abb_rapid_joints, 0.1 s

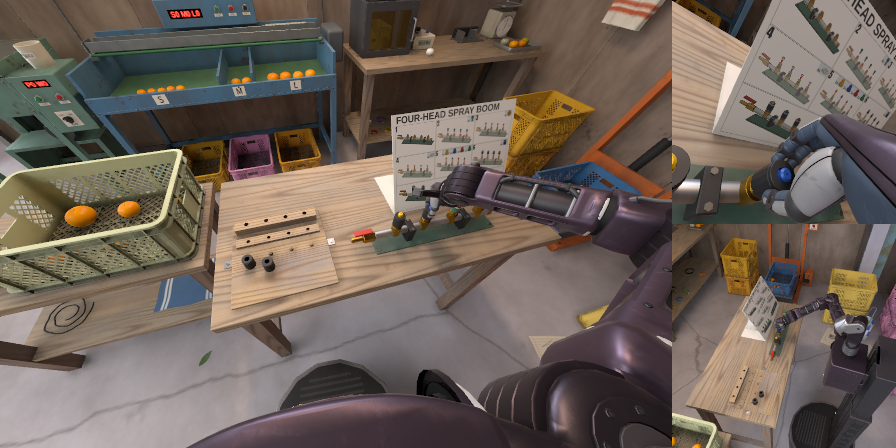R joints 86 73 -102 113 45 -65 80, 488 -336 105, 0 0 -100, 90 -44 0, 23, tips 12 21 104, 21 56 105, 5 57 105, -8 33 50, -18 33 45. Torso joints 663. Base. Head -9 52. Camera 125 -15 569, 61 -10 -79, -16 -99 0
MoveAbsJ [86.1,72.7,-102.1,113.0,44.9,-65.3,80.1], vmax, fine, tool0;
g_MoveTo 22.5;
Set_thumb [11.8,21.2,104.0];
Set_index [20.6,56.0,105.2];
Set_middle [5.0,56.6,105.4];
Set_ring [-7.9,33.5,50.2];
Set_little [-17.6,33.1,45.1];
Set_torso [662.7];
Set_base [0.0,0.0,0.0];
Set_head [-9.2,52.1];

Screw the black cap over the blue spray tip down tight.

MoveAbsJ [86.9,70.6,-102.9,113.1,44.2,-71.5,88.8], vmax, fine, tool0;
g_MoveTo 20.8;
Set_thumb [11.8,20.2,104.1];
Set_index [20.6,57.0,105.2];
Set_middle [5.0,57.6,105.4];
Set_ring [-8.0,33.7,50.6];
Set_little [-17.3,33.0,45.6];
Set_base [0.0,-0.1,0.0];
